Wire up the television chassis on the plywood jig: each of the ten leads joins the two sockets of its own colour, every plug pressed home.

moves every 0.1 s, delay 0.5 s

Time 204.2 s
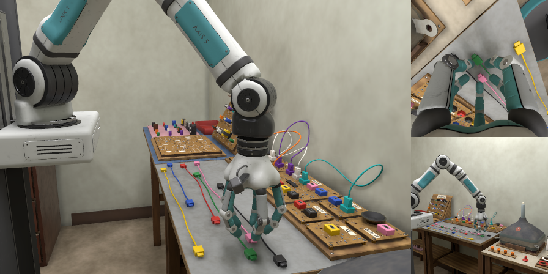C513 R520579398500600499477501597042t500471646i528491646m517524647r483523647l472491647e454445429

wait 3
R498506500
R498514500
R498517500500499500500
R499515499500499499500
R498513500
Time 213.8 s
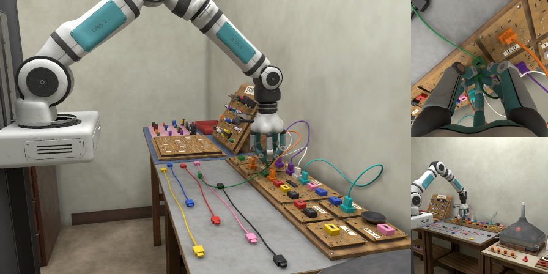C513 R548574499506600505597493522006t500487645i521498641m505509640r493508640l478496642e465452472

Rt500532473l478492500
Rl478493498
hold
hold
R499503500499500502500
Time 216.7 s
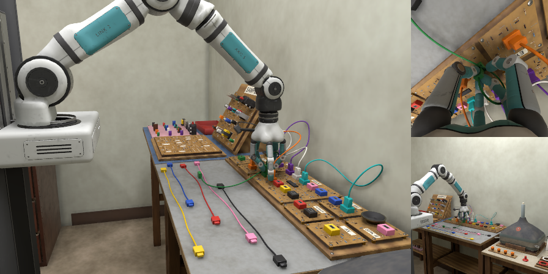C513 R548582499503600503598497522005t500487645i528495641m505508639r494508640l428479648e469458474

R498522499
R498524499l482494494
R502500500500500500500l482494493
Rl483494493
Rl488496493
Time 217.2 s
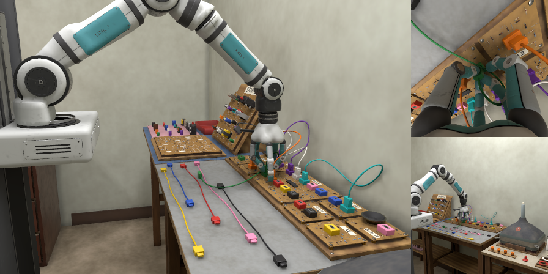C513 R548582499503600503597496522005t500487644i528495641m504508639r494508640l428479648e469458474

hold
hold
hold
Rt500514489m498496500r504496499
Rt500487497m511513507r491513506
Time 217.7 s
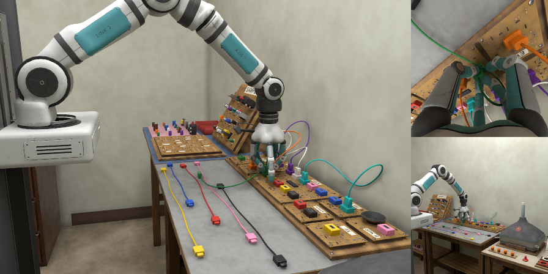C513 R549582500503600503597497522005t500487644i528495641m504508639r494507640l410474642e469458474

hold
Rt500487496r492513505
R499499499t500483500i498499501m506508502r494509502l500499501
Rt500489504i497499503l501499503
Rt500494506i495499503m502503501l503499504
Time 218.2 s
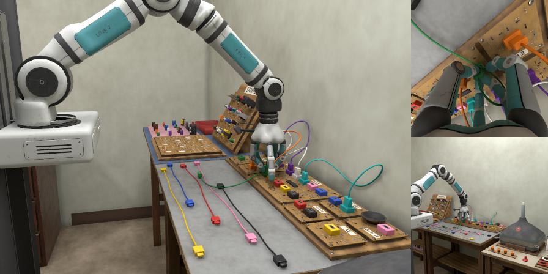C513 R549582500503600503597496522009t500485643i528495641m506509641r493509642l404472638e469458474

Ri496499503l502499503
Ri498499502l500499501
hold
Rt500500501i499499501l500499500
hold
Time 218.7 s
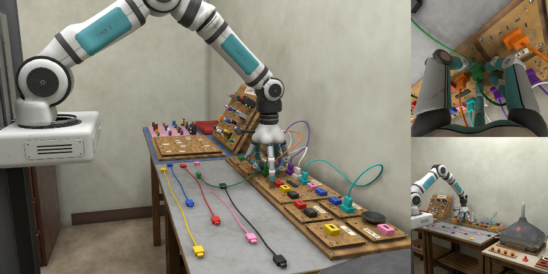C513 R549583500504600503597496522045t500464644i526494644m516522646r484523646l404470640e469458474

hold
hold
R499500499
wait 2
R499498499t500502500i505497501m501502500r499501501l513504506
R499494499t500505500l516505506
R499488499r499501500l517506505
R499482499t500503500m501501500l514505502
R494479498l512504500
R486477496l511504500
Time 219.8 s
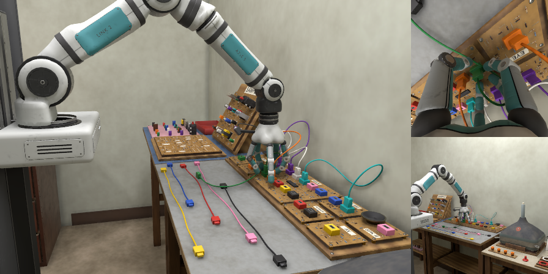C513 R549583500503600503597496522045t500466647i525493647m516523647r483524647l410470644e469458474

R469478492500498500500l511503500
R454480490500494500500l510503500
R453489496500481501500l511504500
R458499503499467502500l511504500
R465505508498461502500l511504500
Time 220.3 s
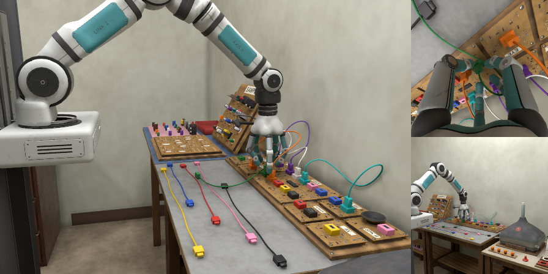C513 R546574499504600503597496522044t500470647i528491647m517524647r482524646l430477647e464452473

R468505511499461501500l511504500
R469504512499461501500l511504500
R470504512499461500500l511504500
R470505512499461500500l512503500
R469505513498461500500l512503500
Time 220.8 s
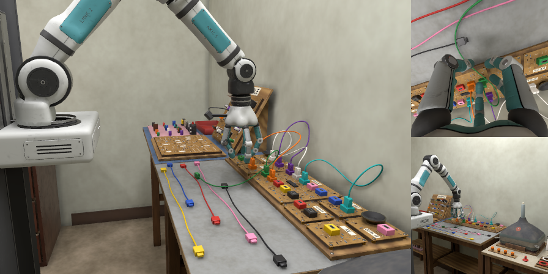C513 R521570500501600502574498567044t500470647i528491647m518524647r482524646l447483647e450440472

R466506514498461500500l512503500
R466508514499464500500t500506498i492502497m495493497r505494498l507503498
R473510511500478500500t500499500i500500499m500501500r500500501l506502500
R482511507t500499500m501501500r500501500
R491507503500499500500i504499501
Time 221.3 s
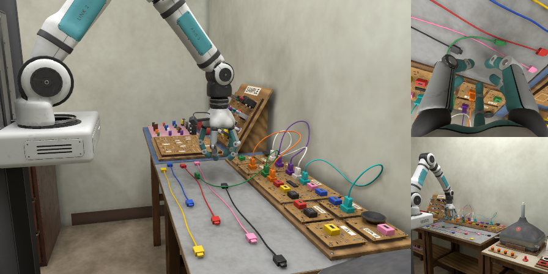C513 R505573508500600499509501600044t500470647i528491647m518524647r482524646l463488647e443437475

Rr499501500
R499499499
hold
hold
hold
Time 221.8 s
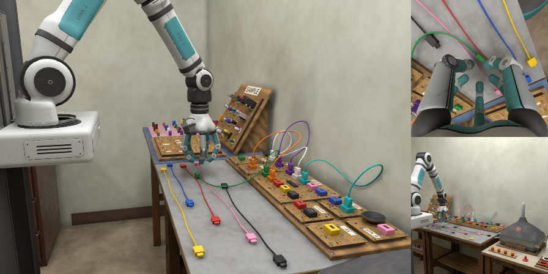C513 R494578513501600498481502598043t500470646i528491646m517524646r483524646l471490647e440436479

R499499498500504500500
R499499497500511500500
R499499496501523500500
R499499496501534500500
R499499497500538500500
R499499497500538501500
R499499497500538501500
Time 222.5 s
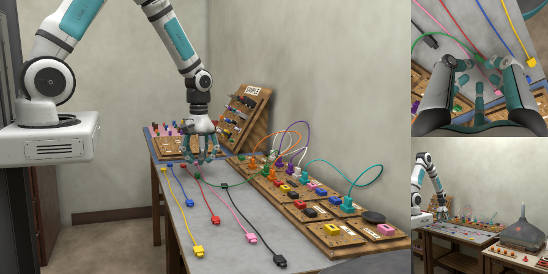C513 R494578512500600498489502599044t500470646i528491646m518524646r483524646l471490647e440436479

R499499497500539500500
R498499498500539500500
R498499498500538500500
R499499497500538500500
R499499497500538500500
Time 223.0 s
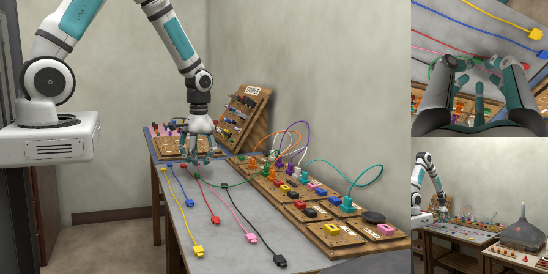C513 R494578511499600499555501584044t500470646i528491646m518524646r483524646l471490647e440436478

R499499497500538500500
R499499497500538500500
R499499497500538500500
R499499498500538500500
R499499498500538500500
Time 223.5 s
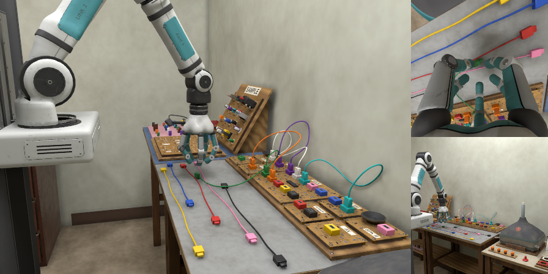C513 R493578510498600500595501532044t500470646i528491646m518524646r483524646l471490647e440435477

R499499497500538500500
R499498497500539500500
R499498497500539500500
R499499497500539500500
R499500497500537500500
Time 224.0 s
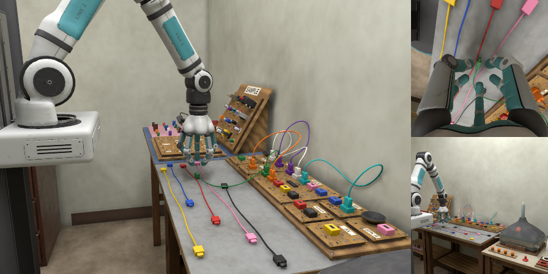C513 R493578509498600501592502461044t500470646i528491646m518524646r483524646l471490647e440435477

R498499497500527500500
R498499497500515500500
R499499497500506500500
hold
hold
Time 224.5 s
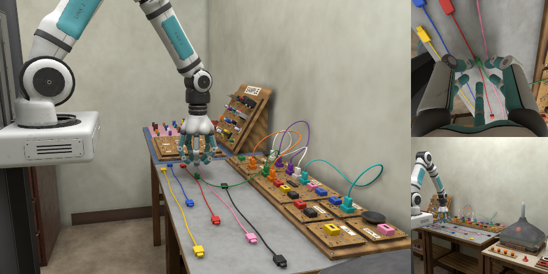C513 R493578508499600501541502409044t500470646i528491646m518524646r483524646l471490647e439435476

hold
Rt500493500i495501500m497496500r503496500l506502500
hold
hold
Ri498501500
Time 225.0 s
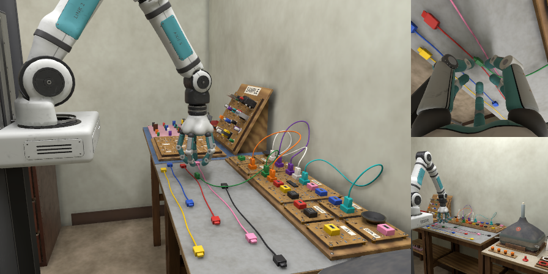C513 R493578507499600502522502402044t500470646i528491646m518524646r483524646l471490647e439434475

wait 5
R499507500
R499516500500501499500
R499519500
R499518499
R500516499
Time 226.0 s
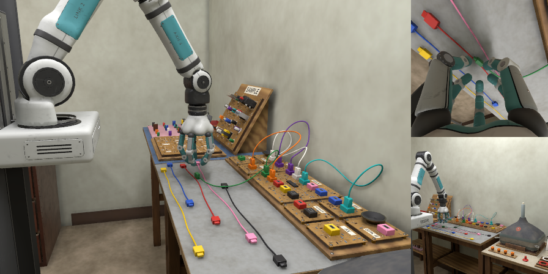C513 R493578508499600502522502403042t500463646i523492647m515520646r485520646l477492647e439434475

R499513499
R499508498
R499504499
R500502499
hold
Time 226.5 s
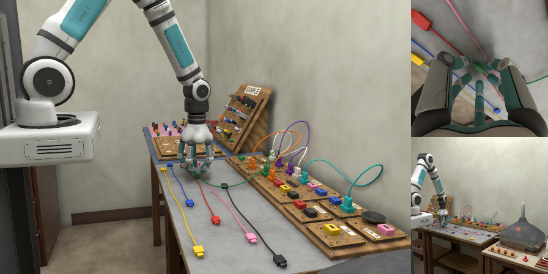C513 R493587508500600501521501402042t500463646i523492647m515520646r485520646l477492647e445439479

hold
hold
Ri491503500l509503500
Ri481506489l519506489
Ri481506489l519506489
